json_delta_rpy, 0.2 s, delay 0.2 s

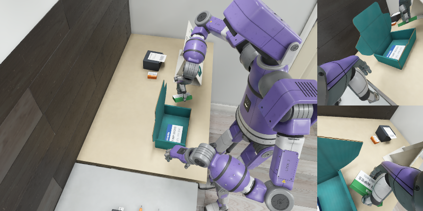R 251 -276 104, -5 37 -93, 12 -92 -38, 51, tips 16 15 124, 21 81 125, 4 81 125, -12 80 121. L 370 133 138, 1 -1 -100, -64 77 -1, 62, tips 15 -8 125, 21 -85 126, 4 -86 125, -13 -86 122. Base. Camera 571 646 1147, -13 -64 -76, -98 18 1

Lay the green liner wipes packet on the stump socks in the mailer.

{"right": {"position": {"x": 10.4, "y": 27.3, "z": 3.7}, "rotation": {"roll": -3.1, "pitch": -1.2, "yaw": 7.0}, "grip": 0.38}}
